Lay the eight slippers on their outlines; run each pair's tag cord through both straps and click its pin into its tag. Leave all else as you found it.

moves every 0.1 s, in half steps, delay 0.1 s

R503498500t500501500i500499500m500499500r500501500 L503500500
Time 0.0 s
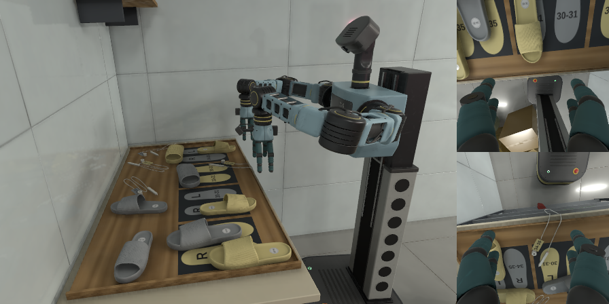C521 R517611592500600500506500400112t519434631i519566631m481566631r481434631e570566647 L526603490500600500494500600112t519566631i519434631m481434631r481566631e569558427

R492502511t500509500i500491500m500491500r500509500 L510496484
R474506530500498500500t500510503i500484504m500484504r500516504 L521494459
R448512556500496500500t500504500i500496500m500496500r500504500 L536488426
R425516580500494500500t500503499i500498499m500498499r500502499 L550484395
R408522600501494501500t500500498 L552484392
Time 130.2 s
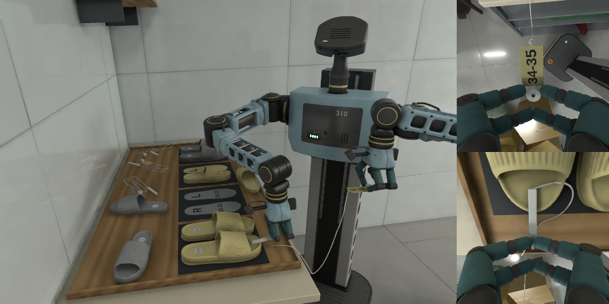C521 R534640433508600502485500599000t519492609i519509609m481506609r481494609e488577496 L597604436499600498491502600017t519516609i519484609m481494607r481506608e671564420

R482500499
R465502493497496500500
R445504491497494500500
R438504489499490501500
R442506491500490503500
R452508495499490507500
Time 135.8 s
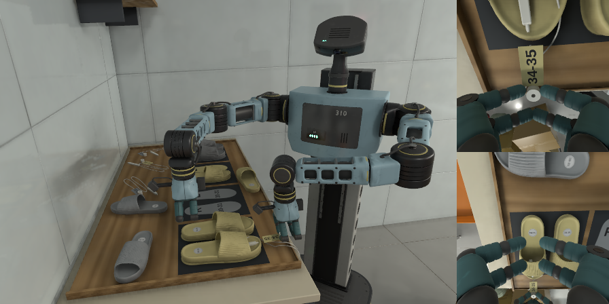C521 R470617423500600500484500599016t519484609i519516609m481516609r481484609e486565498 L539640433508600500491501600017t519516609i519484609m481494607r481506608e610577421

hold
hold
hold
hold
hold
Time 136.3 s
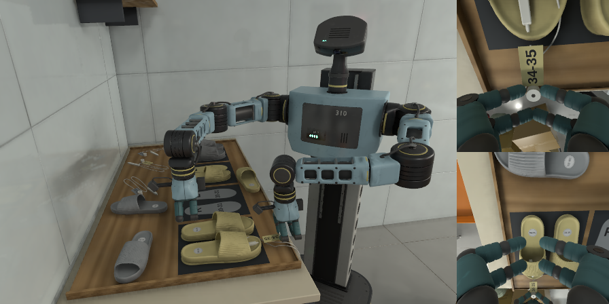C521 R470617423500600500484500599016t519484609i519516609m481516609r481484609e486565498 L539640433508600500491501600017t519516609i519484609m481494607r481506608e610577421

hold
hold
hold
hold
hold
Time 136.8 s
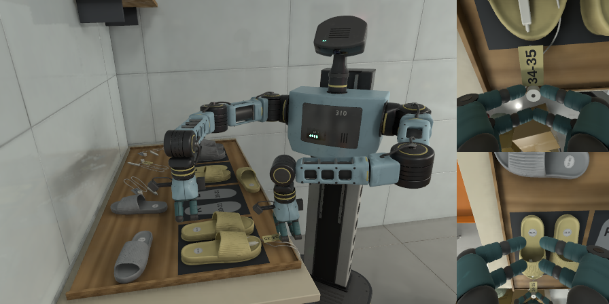C521 R470617423500600500484500599016t519484609i519516609m481516609r481484609e486565498 L539640433508600500491501600017t519516609i519484609m481494607r481506608e610577421

hold
hold
hold
hold
hold
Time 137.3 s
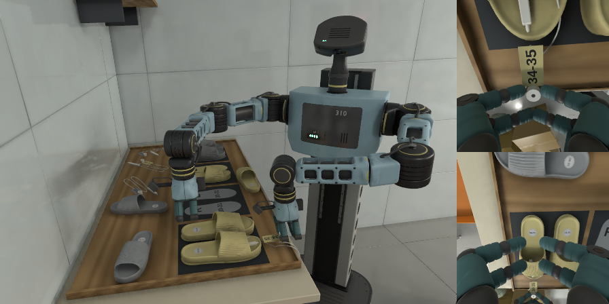C521 R470617423500600500484500599016t519484609i519516609m481516609r481484609e486565498 L539640433508600500491501600017t519516609i519484609m481494607r481506608e610577421

hold
L494504500499500504500
L486510500496500507500
L475510500
L469508498
L465502496
L467500496
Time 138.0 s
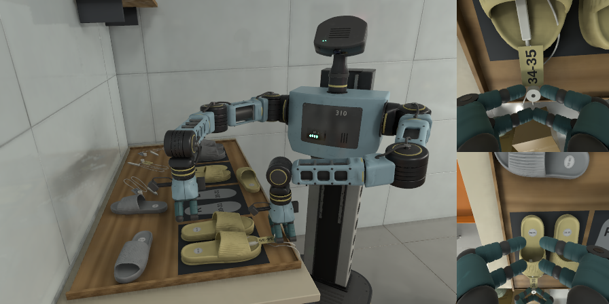C521 R470617423500600500484500599016t519484609i519516609m481516609r481484609e486565498 L535642433506600499491502600017t519516609i519484609m481494607r481506608e608578422

L479498499500500503500
hold
hold
hold
hold
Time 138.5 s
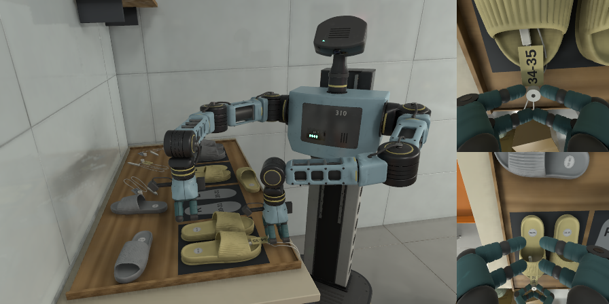C521 R470617423500600500484500599016t519484609i519516609m481516609r481484609e486565498 L531642432505600499491502600017t519516609i519484609m481494607r481506608e604578425

hold
hold
hold
hold
hold
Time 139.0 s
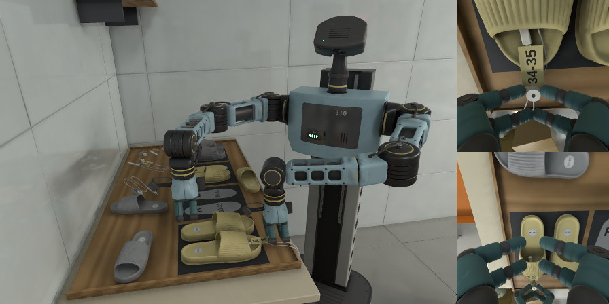C521 R470617423500600500485500599016t519484609i519516609m481516609r481484609e486565498 L531642432505600499491502600017t519516609i519484609m481494607r481506608e604578424

hold
hold
hold
hold
L493500493
L487500487
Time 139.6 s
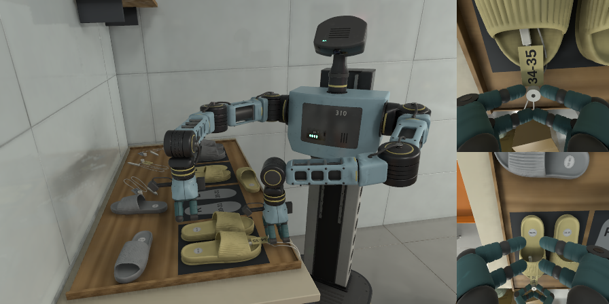C521 R470617423500600500484500599016t519484609i519516609m481516609r481484609e486565498 L531642432505600499491502600017t519516609i519484609m481494607r481506608e604578424

L489500489
hold
hold
hold
hold
hold
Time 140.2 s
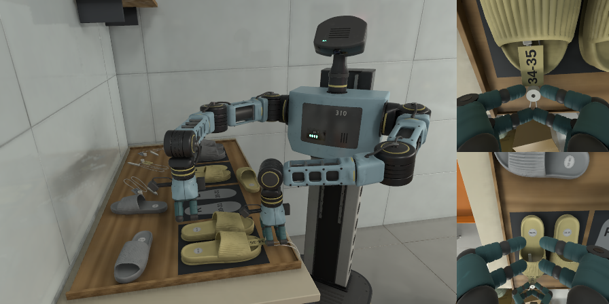C521 R470617423500600500484500599016t519484609i519516609m481516609r481484609e486565498 L529642430505600499491502600017t519516609i519484609m481494607r481506608e603578426

hold
hold
hold
hold
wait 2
L491498494
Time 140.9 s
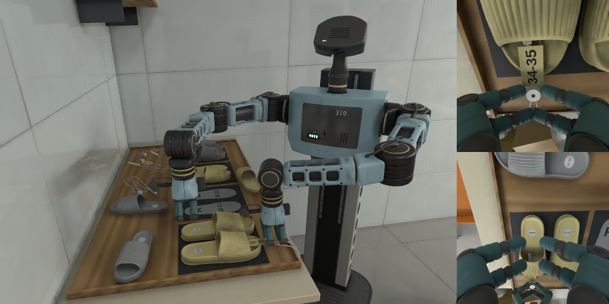C521 R470617423500600500484500599016t519484609i519516609m481516609r481484609e486565498 L529642430505600499491502600017t519516609i519484609m481494607r481506608e603578426

L479498488
L472498483
L470498485
L480498489
hold
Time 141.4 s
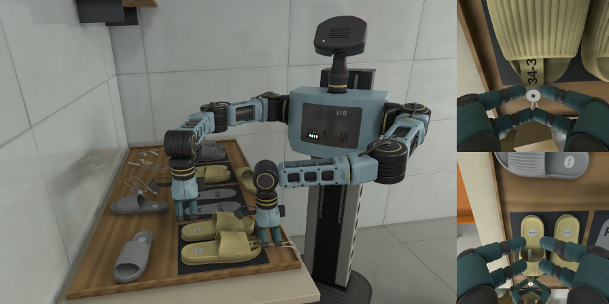C521 R470617423500600500484500599016t519484609i519516609m481516609r481484609e486565498 L525642428505600499491502600017t519516609i519484609m481494607r481506608e598578429

hold
hold
hold
hold
hold
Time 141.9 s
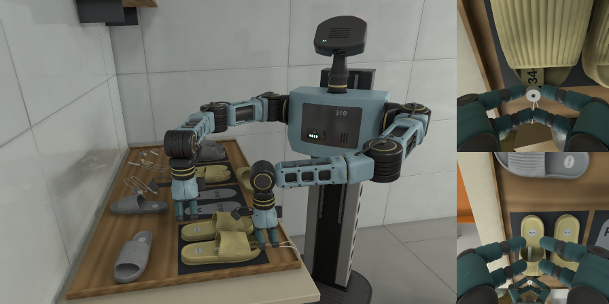C521 R470617423500600500484500599016t519484609i519516609m481516609r481484609e486565498 L523642427505600499491502600017t519516609i519484609m481494607r481506608e597578430

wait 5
L501498501
L491498497
L483498495497498500500
L476500490
L477500492
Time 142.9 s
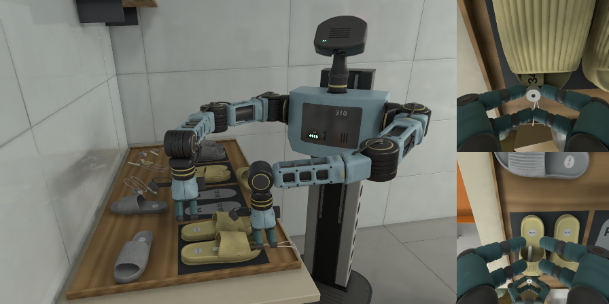C521 R470617423500600500484500599016t519484609i519516609m481516609r481484609e486565498 L521642427505600498491502600017t519516609i519484609m481494607r481506608e595578431

L483498495
hold
L500498500
hold
hold
hold
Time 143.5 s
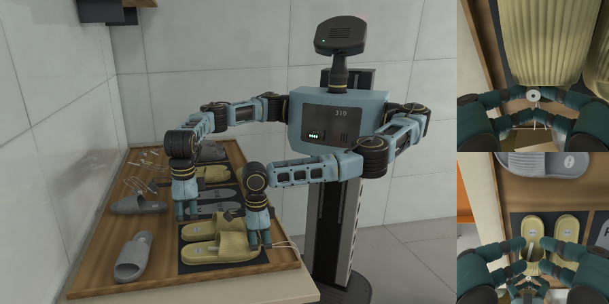C521 R470617423500600500484500599016t519484609i519516609m481516609r481484609e486565498 L518642425505600498490503599017t519516609i519484609m481494607r481506608e591578435

R521520504t500497500i500502500m500503500r500498500 L526496505
R541542504 L550494509
R561572506i500502500 L577494519501500501500
R568590505501502501500 L587494531
R554602505 L574498556503500503500
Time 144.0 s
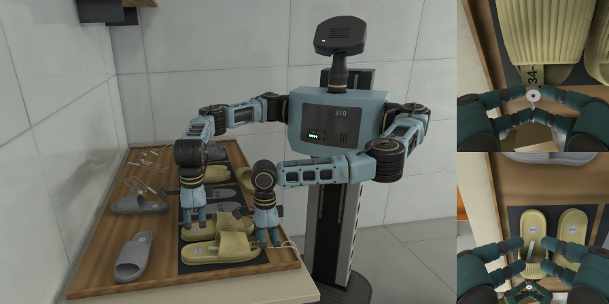C521 R476625423500600500484500599020t519481610i519518609m481518609r481482609e485568499 L526642427504600497490503599017t519516609i519484609m481494607r481506608e598578429

R533600504 L550504577504500504500
R513580504 L527510590506500506500
R504558504 L512514588506500506500
R501532501 L505520566504500504500
L505526544
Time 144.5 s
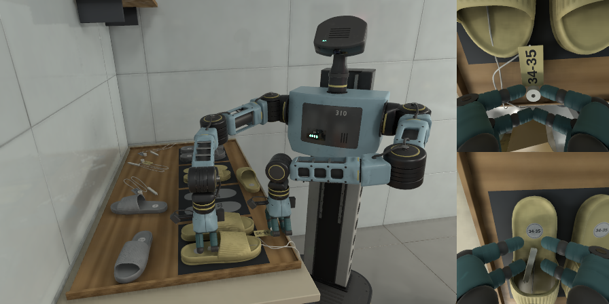C521 R482642424500600501485499599021t519481610i519518609m481519609r481482609e486576499 L534643443500600499490501600017t519516609i519484609m481494607r481506608e607579423

R503502500 L503530523
L502528510
L503520503
hold
L503506500
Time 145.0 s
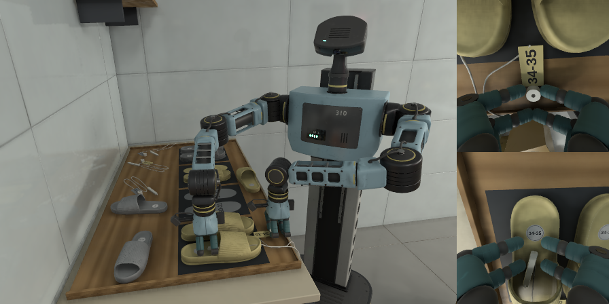C521 R482643423500600501485499599021t519481610i519518609m481519609r481482609e486577499 L534648447500600500490500600017t519516609i519484609m481494607r481506607e606582424

hold
hold
hold
L503500500
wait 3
L501498501
hold
hold
L503500500
Rt500502500i500499500m500499500r500501500
Rt500505500i500495500m500495500r500505500 Lt500498499i500504498m500501499r500500499
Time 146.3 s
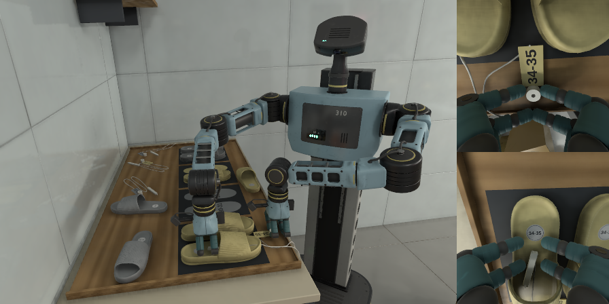C521 R482643423500600501485499599021t519481610i519518609m481519609r481482609e486577499 L534648447500600500490499600017t519516609i519484609m481494607r481506607e606582424

Rt500505500 Lt500501500i500499500m500499500r500501500
Rt500505500i500495500m500495500r500505500 Lt500503500i500497500m500496500r500504500
Rt500505500i500495500m500495500r500505500 Lt500505500i500495500m500494500r500506500
Rt500505500i500495500m500495500r500505500 Lt500509502i500490502m500482502r500518502
Rt500505500i500495500m500495500r500505500 Li500492502m500480504r500520504
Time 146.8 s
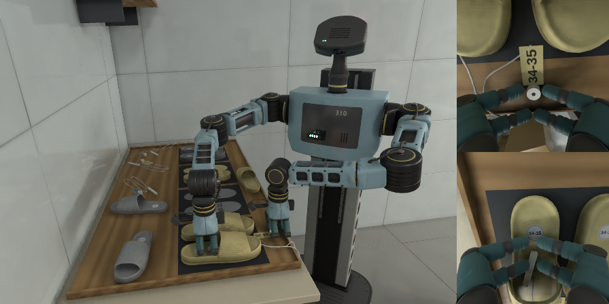C521 R482643423500600501485499599007t519489610i519512609m481512609r481488609e486577499 L534648447500600500490500600023t519520609i519480609m481490606r481510606e606582424

Rt500505500i500495500m500495500r500505500 Li500495501m500480504r500521504
Rt500505500i500495500m500500499r500500499 Lm500483503r500517503
Rt500501499i500499499m500498499r500502499 Lm500487503r500513503
Rt500501498i500498497m500496497r500504497 Lm500488503r500512503
Rt500500498i500499498m500498499r500502499 Lm500488504r500513504
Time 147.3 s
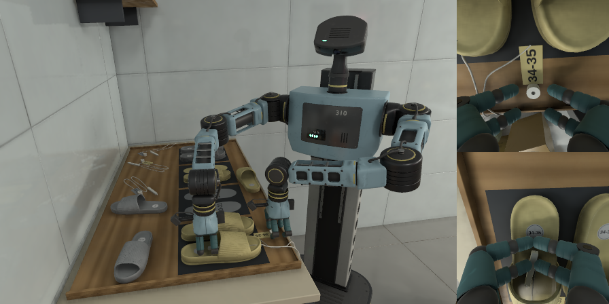C521 R482643423500600501485499599000t519494610i519507610m481509609r481491609e486577499 L534648447500600500490500600036t519526611i519474610m481476608r481524608e606582424

Rt500500499m500498499r500502499 Lm500487504
Lm500487504r500513504
Lm500487504
hold
Lr500513503
R499498501 L503502500r500513503
R482492502499500501500 L503482500m500487504
R462484502 L501452499r500513503
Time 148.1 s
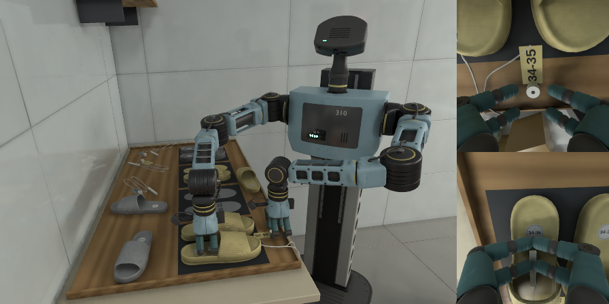C521 R481643423500600501485499599000t519493609i519507608m481509609r481492609e486577499 L534647447500600500490500600036t519526611i519474610m481474611r481527611e606581424

R442478502496500501500t500501499i500498498m500497498r500503498 L501410499m500490502r500508501
R435468504494500503500 L503376497501494501500m500501498r500500498
R442442505492500506500i500499500m500498499r500502499 L508366483504470499500m500503497r500497497
R459410505489498509500t500501500i500499500 L512378464508444497500m500504496
R476374505485498513500 L515412445511420494500m500502498
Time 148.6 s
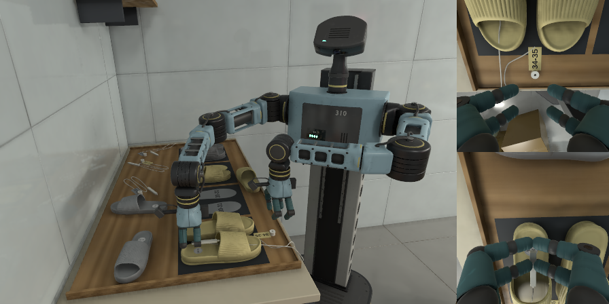C521 R470636424498600497485503599000t519493608i519507608m481509609r481492609e485575500 L534627445500600502482498598036t519526611i519474610m481472612r481527611e607574422

R487352507482498516500 L518446436514406494500r500499499
R493340507479500519500 L519472432514398494500
R494336509479500519500 L520484430514396494500
R496334507479500519500 L520488430514396494500
R494334509480498517500 L520488430514396494500
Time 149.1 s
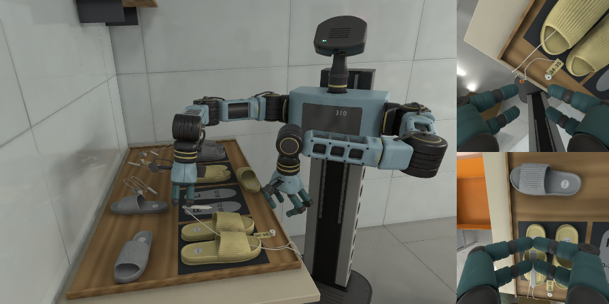C521 R466605424486598483483515597000t519493609i519507608m481509609r481492609e479563509 L537617432499599512423492563036t519526611i519474610m481474611r481526610e613570419

R496334507480498517500 L520490430515396493500
R496336507480498517500 L520490430515396493500
R496336507480500517500 L519490432514396494500
R493336507479500519500 L520488433513396493500
R492338506479498519500 L519490435513400493500
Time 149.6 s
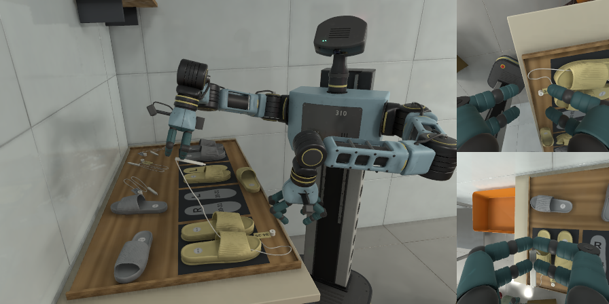C521 R464570425474591469480527594000t519493609i519507608m481509609r481492609e479551513 L541615417492598519401493492036t519526611i519474610m481474611r481526610e620570416

R490366504482498516500 L519490440511408494500
R484456496492498509500 L516492452510426496500
R480556486503500500500 L511494466507446498500
R474628481510500493500 L505496480504468499500
R476656479514500489500
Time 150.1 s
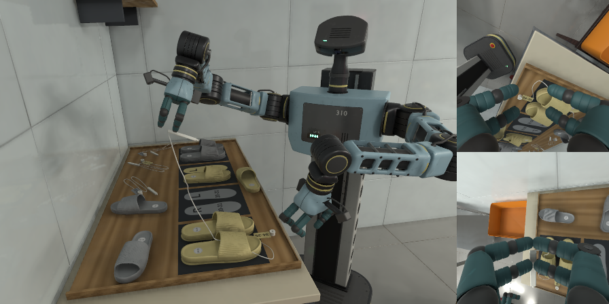C521 R461558424469587462477532592000t519493609i519507608m481509609r481492609e482544513 L544613406484597520421499439036t519526611i519474610m481474611r481526610e626570415

R477660480514500489500
R480660483515500490500e497554477
R480660483515500490500
R483658483517500488500
R489654486515500487500
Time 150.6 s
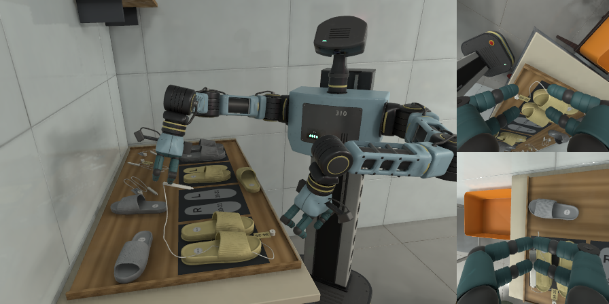C521 R456592420476593472479523595000t519493609i519507608m481509609r481492609e480556510 L544613406483597520423500436036t519526611i519474610m481474611r481526610e626570414

R499646496518500487500
R517634508520500486500
R533618524522500486500
R542600543521500484500
R540584562522500486500
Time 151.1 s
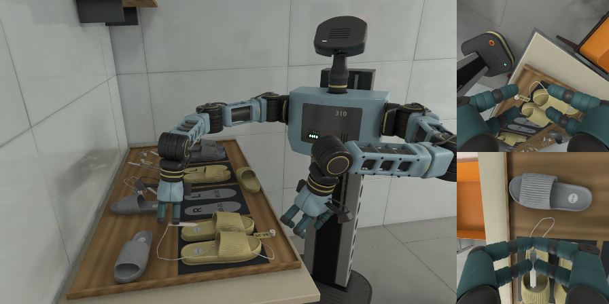C521 R457621420486598486481511598000t519493609i519507608m481509609r481492609e482567503 L543613405483597520423500436036t519526611i519474610m481474611r481526610e626570414

R532564582518500487500
R522548594515500490500
R513538596510500493500
R504534588507500496500
R500532572
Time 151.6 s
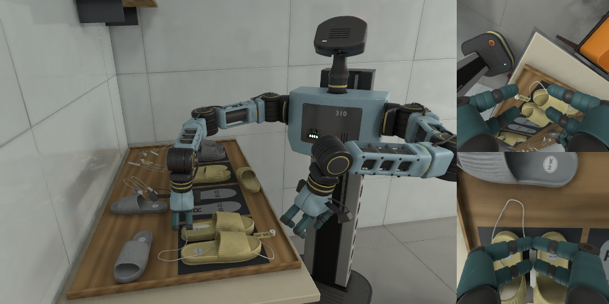C521 R463634438494600497481502598000t519493609i519507608m481509609r481492609e477573514 L543613406483597520423500436036t519526611i519474610m481474611r481526610e626570414

R496530558
R499518535
R499508518
hold
hold
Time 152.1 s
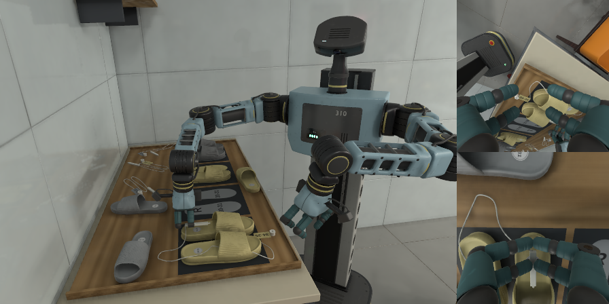C521 R462639447494600498482501598000t519493609i519507608m481509609r481492609e473575524 L543613406483597520423500436036t519526611i519474610m481474611r481526610e626570414

hold
Li500499501r500501501
Lt500506507i500494507m500494507r500506507
Lt500518516i500481517m500481517r500519517
Lt500531519i500468520m500468520r500532520
Lt500530513i500467514m500467514r500533514
Li500479506m500479506r500521506
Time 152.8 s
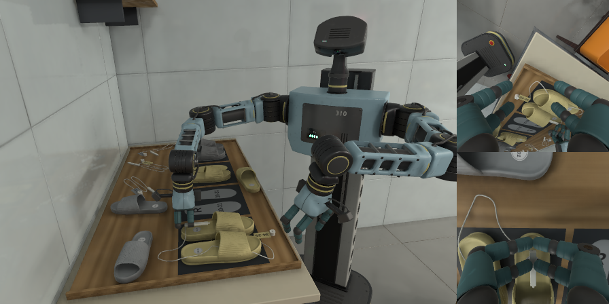C521 R462639447494600499482500598000t519493609i519507608m481509609r481492609e473575524 L543613406483597520423500436058t519538622i519464621m481463622r481536621e626570414

Lt500511501i500488501m500488501r500512501
Lt500505500r500505500
hold
R507500501 Lt500493500i500507500m500507500r500493500
R521502504 Lt500488500i500511500m500512500r500488500
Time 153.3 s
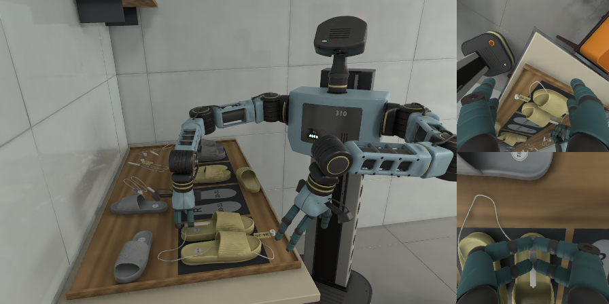C521 R462639447494600499482500598000t519493609i519507608m481509609r481492609e473575524 L543613406483597520423500436112t519566631i519435631m481434631r481566631e626570414

R537506505501500499500 Li500511500
R552510509501500496500 Lt500490499i500510499m500510499r500490499
R561510512 Lt500489499i500510499m500510499r500489499
R561510512501500496500 Lt500489500i500510500m500510500r500489500
R554508511501502496500 Lt500488500i500511500m500511500r500488500
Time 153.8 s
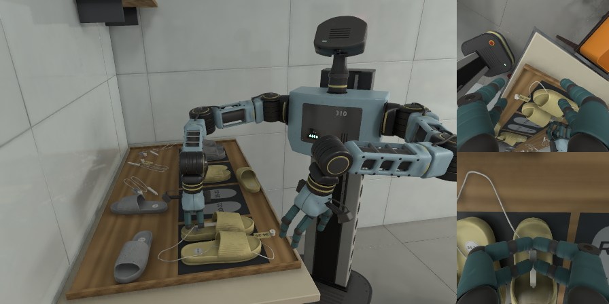C521 R471641448496600499481500598000t519493609i519507608m481509609r481492609e473575525 L543613406483597520423500436081t519548631i519451631m481451631r481549631e626570414

R540510508501502493500 Lt500487500i500512500m500512500r500488500
R528508505 Lt500488500i500511500m500511500r500488500
R516506504501500496500 Lt500488500i500511500m500511500r500488500
Lt500488500i500512500m500512500r500488500
Lt500490500i500512500m500512500r500488500
